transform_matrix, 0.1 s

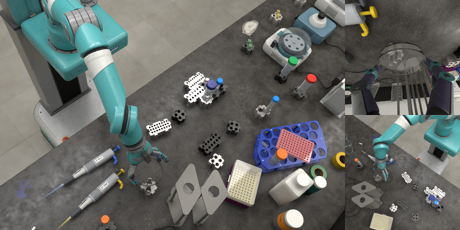R 646 -124 87, 43 5 -90, -2 100 5, 89, tips 0 -49 121, 10 47 123, -10 62 123. Camera 837 -358 1012, -27 40 -88, 68 72 12
matrix: -0.904 -0.019 0.427 0.646 0.004 0.999 0.053 -0.124 -0.427 0.050 -0.903 0.087; gripper: 0.089; thumb: 0.000 -0.049 0.121; index: 0.010 0.047 0.123; middle: -0.010 0.062 0.123

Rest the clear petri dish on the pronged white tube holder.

matrix: -0.900 -0.021 0.436 0.671 0.002 0.999 0.052 -0.136 -0.437 0.048 -0.898 0.086; gripper: 0.074; thumb: 0.000 -0.039 0.122; index: 0.010 0.035 0.124
